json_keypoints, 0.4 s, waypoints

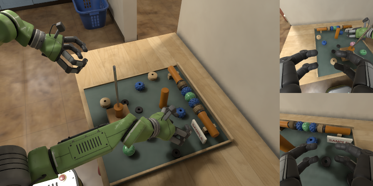R 693 -112 59, 81 17 -56, 21 -98 1, 40, tips 18 -28 131, 18 28 130, -18 28 130, -18 -28 131. L 432 162 216, 78 -16 -61, -20 -98 0, 40, tips 18 28 131, 18 -28 130, -18 -28 130, -18 28 130. Base. Camera 402 -460 731, 23 61 -76, 94 -35 1
{"right": {"points": [596.0, -132.3, 126.2, 686.8, -82.5, 58.5, 699.4, -141.4, 58.8], "thumb": [18.4, -28.4, 130.8], "index": [18.4, 27.8, 130.3], "middle": [-18.4, 27.8, 130.3], "ring": [-18.4, -28.0, 130.5]}, "left": {"points": [338.8, 180.9, 289.1, 426.3, 132.6, 216.2, 438.3, 191.9, 216.4], "thumb": [18.4, 28.4, 130.6], "index": [18.4, -28.0, 130.4], "middle": [-18.4, -28.0, 130.4], "ring": [-18.4, 28.0, 130.4]}, "base": [0.0, 0.0, 0.000]}

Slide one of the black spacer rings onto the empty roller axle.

{"right": {"points": [596.4, -132.0, 119.2, 687.3, -82.2, 51.6, 699.8, -141.1, 51.9], "thumb": [18.4, -28.5, 130.8], "index": [18.4, 28.3, 130.4], "middle": [-18.4, 28.3, 130.4], "ring": [-18.4, -28.3, 130.6]}, "left": {"points": [338.1, 180.9, 289.2, 425.7, 132.5, 216.4, 437.7, 191.9, 216.6], "index": [18.4, -28.3, 130.5], "middle": [-18.4, -28.3, 130.5], "ring": [-18.4, 28.3, 130.5]}}
